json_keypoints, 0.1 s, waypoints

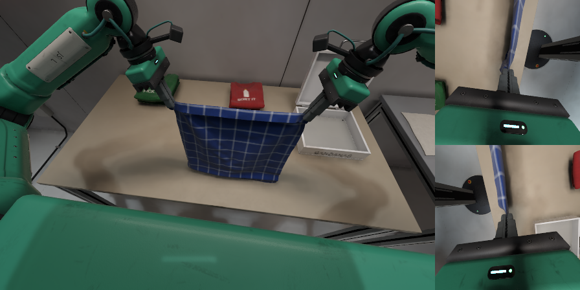R 466 -179 1158, -4 29 -96, 100 0 -4, 2. L 465 188 1158, -5 -28 -96, -100 0 5, 2. Base. Head 8 55. Camera 126 10 1471, 57 8 -82, 14 -99 0
{"right": {"points": [471.4, -212.9, 1273.0, 455.4, -178.7, 1158.6, 477.3, -178.7, 1157.6]}, "left": {"points": [470.8, 222.3, 1273.1, 454.1, 188.1, 1158.7, 475.9, 188.2, 1157.6]}, "base": [0.0, 0.0, 0.000], "head": [0.139, 0.960]}

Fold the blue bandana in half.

{"right": {"points": [527.6, -210.6, 1232.7, 508.5, -177.9, 1118.4, 528.5, -177.9, 1116.8]}, "left": {"points": [526.2, 219.9, 1232.8, 507.0, 188.3, 1118.2, 526.9, 188.4, 1116.6]}, "base": [0.0, 0.3, 0.000], "head": [0.134, 0.949]}
